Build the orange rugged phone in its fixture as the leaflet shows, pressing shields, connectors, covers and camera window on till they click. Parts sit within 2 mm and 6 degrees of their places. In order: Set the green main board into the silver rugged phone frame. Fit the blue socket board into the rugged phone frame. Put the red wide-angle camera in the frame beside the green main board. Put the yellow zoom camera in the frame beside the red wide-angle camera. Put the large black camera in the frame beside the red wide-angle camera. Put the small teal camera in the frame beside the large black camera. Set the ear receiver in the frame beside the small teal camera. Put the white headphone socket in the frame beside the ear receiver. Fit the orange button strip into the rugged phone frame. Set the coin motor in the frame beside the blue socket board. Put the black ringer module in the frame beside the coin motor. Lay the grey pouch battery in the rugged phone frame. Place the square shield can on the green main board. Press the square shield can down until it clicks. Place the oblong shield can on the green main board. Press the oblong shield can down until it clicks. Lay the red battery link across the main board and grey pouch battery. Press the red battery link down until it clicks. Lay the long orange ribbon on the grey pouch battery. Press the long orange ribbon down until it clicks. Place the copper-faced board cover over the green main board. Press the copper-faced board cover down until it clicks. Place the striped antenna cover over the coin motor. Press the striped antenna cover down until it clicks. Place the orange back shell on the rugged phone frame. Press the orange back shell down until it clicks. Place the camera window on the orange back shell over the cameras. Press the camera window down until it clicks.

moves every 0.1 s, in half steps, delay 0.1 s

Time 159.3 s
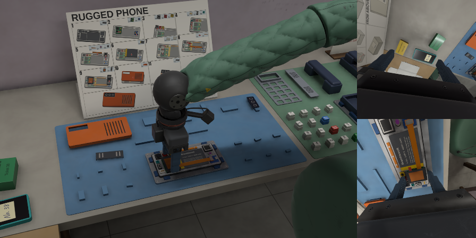C540 R505685426500600500531500405057e622586445 L379635399500600500589500546110e369603274

hold
R502498499
hold
R502502499
R502506499
R503510500
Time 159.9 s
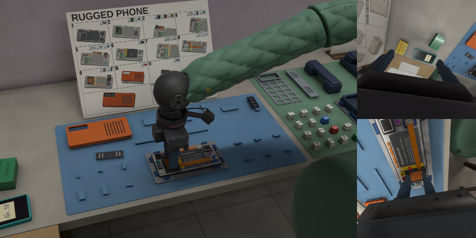C540 R505685426500600500531500405030e622586446 L379635399500600500589500546110e369603274

R503514500
R504522499
R504528499
R503528500
hold
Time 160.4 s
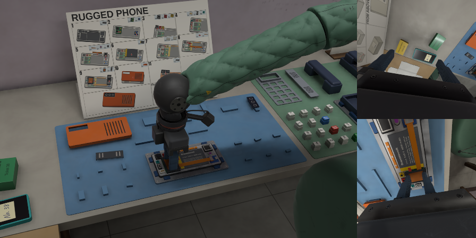C540 R505686426500600501531501405030e622587446 L380634398500600500589500546110e369603275

hold
hold
R503512500e488506502
R503498500e493500501
R503488500e497496500
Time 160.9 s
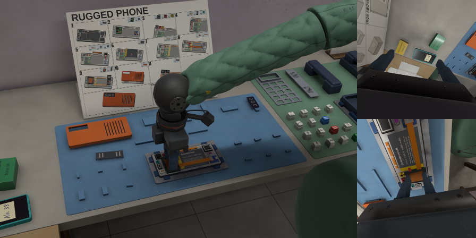C540 R505686426500600500531500405030e621587446 L379635399500600500589500546110e369603275

R500478500500498500500e494494499
R483472501500480500500e478498502
R458474506500456500540e458506506
R431484514500428500540e434522511
R414492519500412500540e418530511
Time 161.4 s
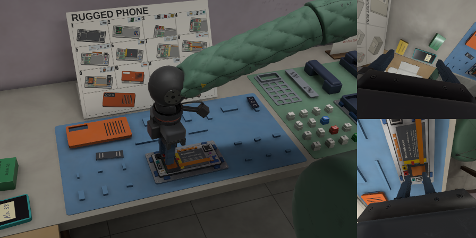C540 R499682427500600500550500414038e615586446 L379634398500600500589500546110e369603274

R406496521500404500531e410534510
R407496520501402502500e409536506
R406498519500400503500e406538503
R412504519498406501500
R428510516500422500500
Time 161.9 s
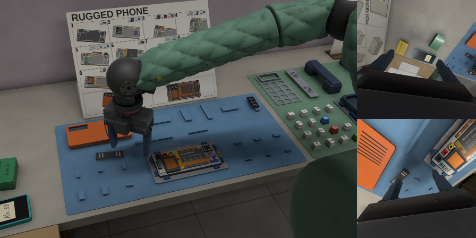C540 R474681433500600500598500482080e593594447 L379635399500600500589500546110e369603275

R452516511501446502500
R477514506501470502500
R494512502
hold
hold
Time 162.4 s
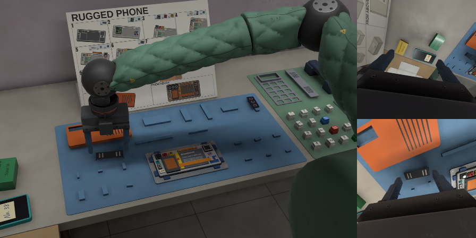C540 R465685436501600500599499517080e587598447 L380635399500600500589500546110e369603275

hold
R503512497
R505526496
R505522496
R503508500
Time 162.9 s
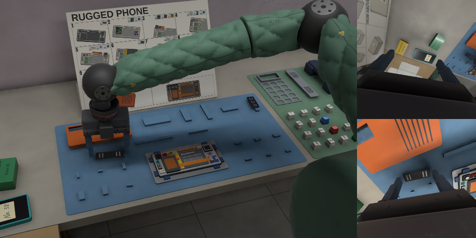C540 R465689435501600500599499517080e587601448 L379635398500600500589500546110e369603275

hold
hold
R502498499501500502488
R502498499
hold
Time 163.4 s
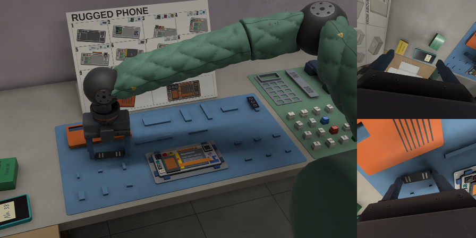C540 R465690435500600500599500517071e587601448 L379635399500600500589500546110e369603274

hold
R502496499498500501496
hold
R503498500500500500500
hold
hold
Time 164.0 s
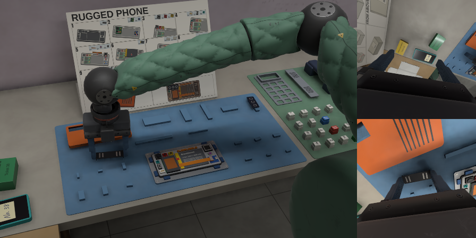C540 R465690435500600500599500517071e587601448 L379635399500600500589500546110e369603275

R502488499
R507478499500504500500e493496498
R531462500500518500500e517480499
R561454501500536500500
R595456501500556500500
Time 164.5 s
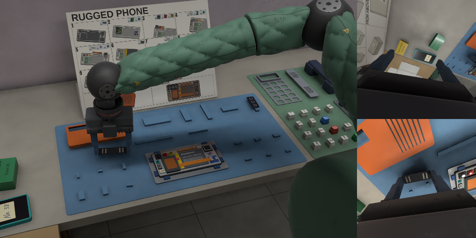C540 R471684436500600500600500504071e593596448 L379635399500600500589500546110e369603275

R618468503500570500500
R628482503500576500500e609482500
R630492503499580498500e610482494
R628498503499578498500e607488491
R629500504499580498500e609496487
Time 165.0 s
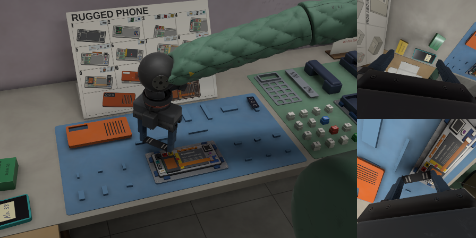C540 R502680436500600500580500440071e624589446 L379635398500600500589500546110e369603274

R626504504500578500500e611502483
R626510504502576499500e608508480
R599516503502560499500e581514485
R568520500499542498500e549516490
R536520499499522498500
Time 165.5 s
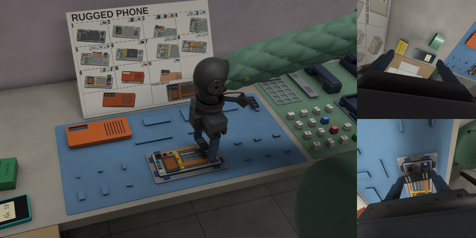C540 R529683437500600500534500406071e650590441 L380634398500600500589500546110e369603274

R513514500
hold
R502500499500500500500
hold
hold
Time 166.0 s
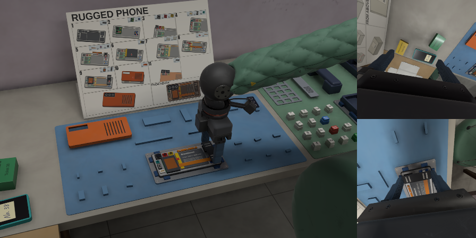C540 R531686437501600500531500405071e651591441 L379635399500600500589500546110e369603275

R503502500502500499500
R503506500
R502506499
R502502499
hold
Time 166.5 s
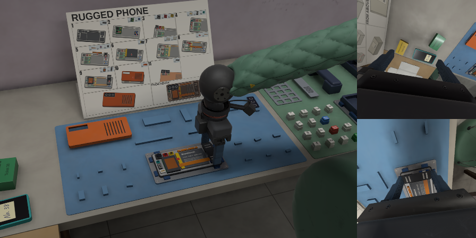C540 R531687437502600501531500405071e650591441 L379635399500600500589500546110e369603274

R502498499500500500510
R502498499500500500504
hold
hold
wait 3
R503490500
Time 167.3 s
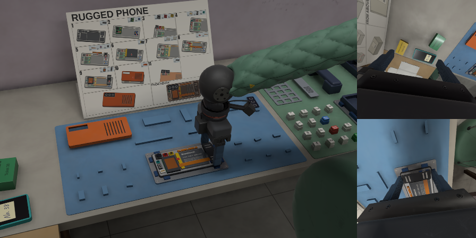C540 R531687437502600501531500405075e650591441 L379635399500600500589500546110e369603274

R503484500
R503486500500500503500
hold
hold
R503498497498500501500
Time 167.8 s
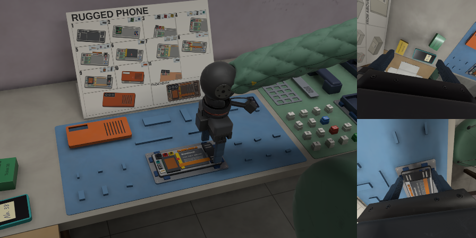C540 R531685437501600500531500405075e651591441 L379635399500600500589500546110e369603274

R503498497498500501472
hold
R503498500
hold
hold
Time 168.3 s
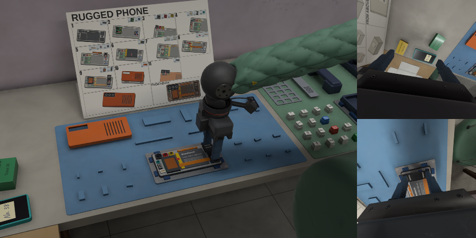C540 R531685437500600500531500405047e652591440 L379635399500600500589500546110e369603274

hold
R502500499
R502502499
R502508499
R503512500
R503516500
R503526500
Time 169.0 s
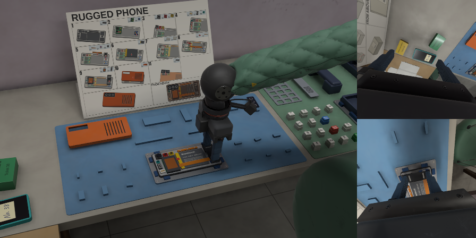C540 R531686437500600500531500405047e651592441 L379635398500600500589500546110e369603275

R503528500
R503528500
hold
hold
hold
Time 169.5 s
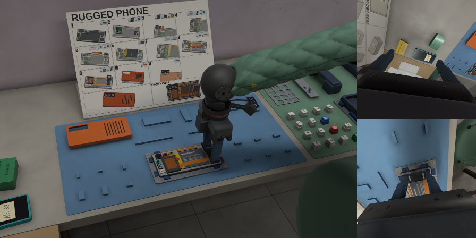C540 R531686437500600500531500405047e651593441 L380635398500600500589500546110e369603275

R504512499e488504505
R504498499e491496502
R503488500
R498478501
R477472504
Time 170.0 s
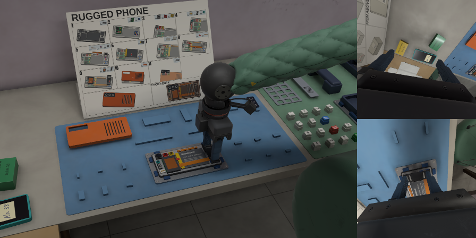C540 R531685438500600499531499405047e651591441 L379635399500600500589500546110e369603275

R448474510501500502540
R413482518500500500540
R390486524500500500540e381490523
R380490528500500500535e369494521
R378494529e369504518
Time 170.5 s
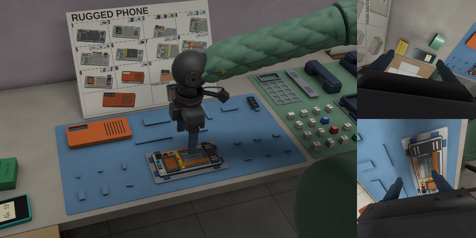C540 R508680443501600500531499405088e629587445 L379635399500600500589500546110e369603275

R380498528e372516516
R382496528e374516509
R380498528
R380498528
R378502529
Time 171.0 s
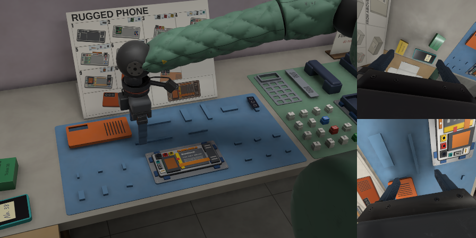C540 R476680451501600499531499405090e598590447 L379635399500600500589500546110e369603274

R388506528
R410510520e396530488
R438512516
R469512510
R493510504
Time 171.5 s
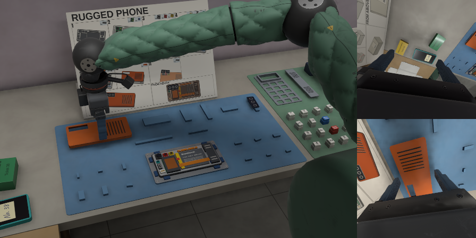C540 R455684456501600499530499405090e577595445 L379635399500600500589500546110e369603275

R501504502
hold
hold
hold
R503506497
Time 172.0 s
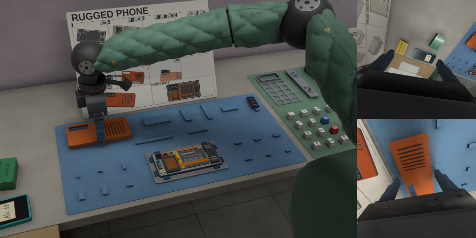C540 R454685456500600500531500405090e577595445 L379635398500600500589500546110e369603274

R506516498
R504516499
R503506500
R502500499
R503498497500500500489
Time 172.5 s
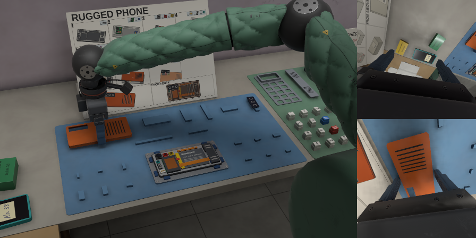C540 R455688456500600500531500405090e577597445 L379635399500600500589500546110e369603274

hold
hold
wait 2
R502498499501500502496
hold
hold
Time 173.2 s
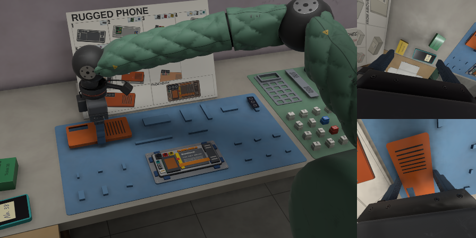C540 R455688456500600500530500405082e577597445 L379635399500600500589500546110e369603274

R502488499
R506478498
R528466490
R556462479
R588464468
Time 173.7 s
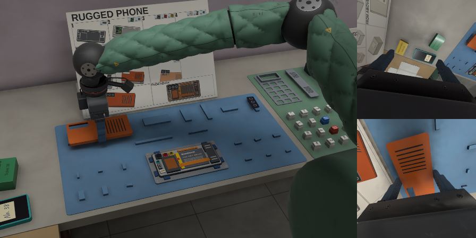C540 R458684454500600500531500405082e583593445 L379635399500600500589500546110e369603275

R609474459
R615484456e589484507
R618494454e592486504
R618498454e595492501
R618500454e594500500
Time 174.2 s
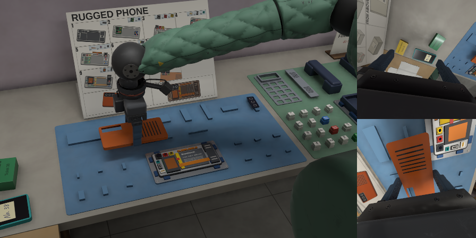C540 R485679443499600501531501405082e610587446 L379635398500600500589500546110e369603274

R619502455e597504497
R617508457e591508494
R595516465e571514495
R565520475e543516498
R533520486
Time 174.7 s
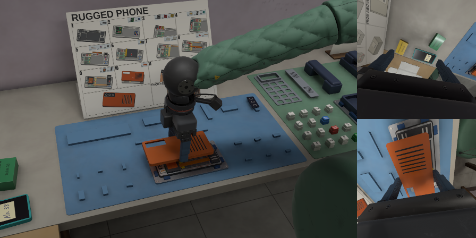C540 R512682433499600500531501405082e633587444 L380634398500600500589500546110e369603274

R512514495499500498500
R503506500
hold
hold
hold
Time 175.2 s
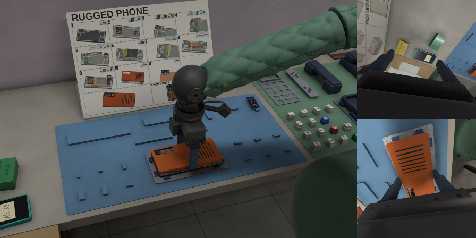C540 R515685432500600500530500405082e634588444 L379635399500600500589500546110e369603275

R502504499
R502512499
R502512499
hold
hold
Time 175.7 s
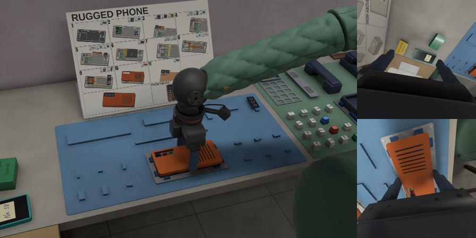C540 R515687432500600500530500405082e633589445 L379635399500600500589500546110e369603274

R504498499500500500510
R504498499500500500504
hold
R502498499
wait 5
R502490499
R502482499
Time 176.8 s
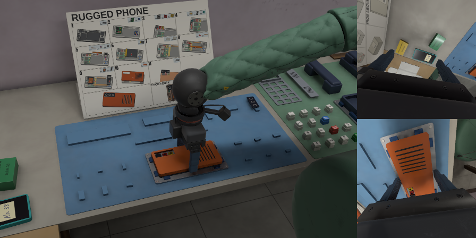C540 R515687432500600500531500405086e634589445 L379635399500600500589500546110e369603274

R503484500
hold
hold
R502498499500500500472
hold
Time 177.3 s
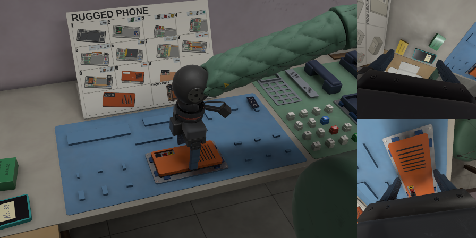C540 R515685432500600500531500405086e634588444 L379635399500600500589500546110e369603274

hold
hold
hold
R503500500
R503506500
R502514499
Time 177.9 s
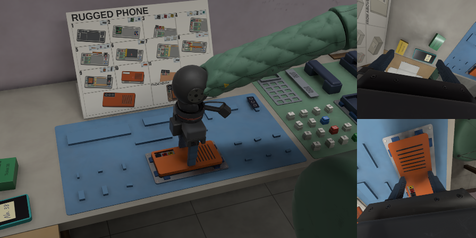C540 R515685432501600500531500405058e634589445 L379635399500600500589500546110e369603274

R502518499
R502528499
R502536499
R503536497
hold
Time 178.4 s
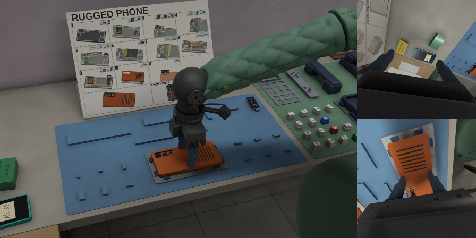C540 R515686432500600500530500405058e633590445 L380634398500600500589500546110e369603275

hold
hold
R503518497e490506503
R503500497e493498501
R502488499e497494500
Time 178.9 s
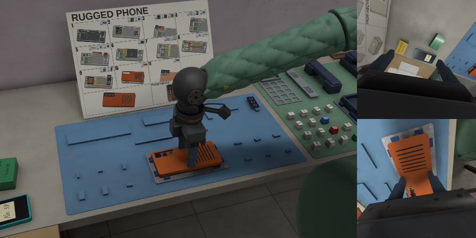C540 R515686432501600500530500405058e633589445 L379635399500600500589500546110e369604275

R505478503
R522472520
R543474542501502502507
R565480571501504502500
R578484591500504500500e574516485
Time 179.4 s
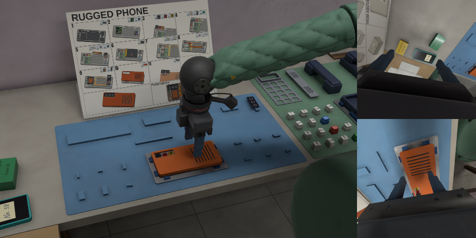C540 R522681441500600500529500404064e644589442 L379634398500600500589500546110e369603274

R585490601500504500500e572518484
R585496601500506500500e565522485
R586500603e558526485
R587498604500504500500e552524485
R586498600500504500500
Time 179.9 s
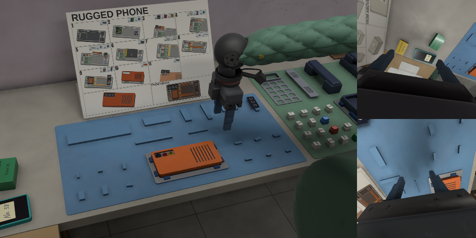C540 R544680467500600499526500403065e664594436 L379635398500600500589500546110e369603274

R586500600502506499500
R586506600e529522491
R581512597502504499500e517520496
R567518580e508522501
R545522554500502500500e499522506
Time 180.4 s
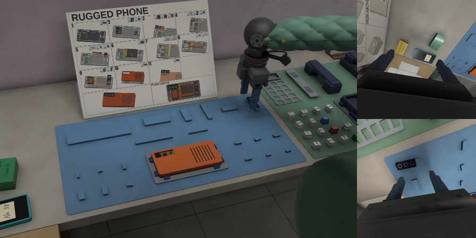C540 R566683492500600499522499402065e674599433 L380635399500600500589500546110e369603274

R522518526e491512508
R509512508
R500506497
hold
hold
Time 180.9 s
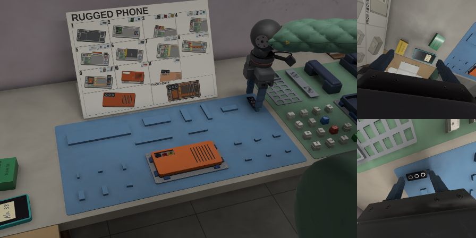C540 R568686496500600499521499402065e675601433 L380635399500600500589500546110e369603274

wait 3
R499496498
hold
R500496497
hold
hold
R502504499
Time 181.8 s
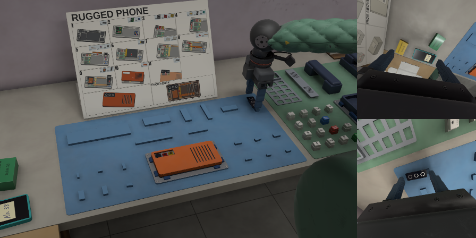C540 R568686496500600499521499402065e675601433 L380635399500600500589500546110e369603274

R503512497
R503512497
R502506499
hold
R500498497
